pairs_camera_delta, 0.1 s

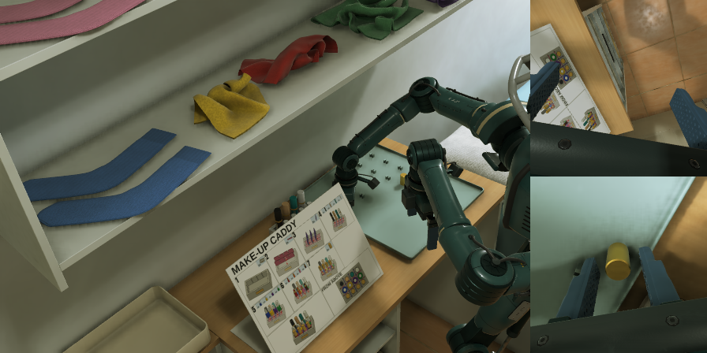R 259 112 1993, 12 79 61, -16 62 -77, 40. L 361 117 1480, 11 79 61, 19 58 -79, 110. Base. Camera 1362, -12 -79 -61

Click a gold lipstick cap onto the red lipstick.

R: position x=+0 y=+0 z=+0 grip=-40 | L: position x=+0 y=+0 z=+0 | base forward=+0 left=+0 turn_left=+0.0
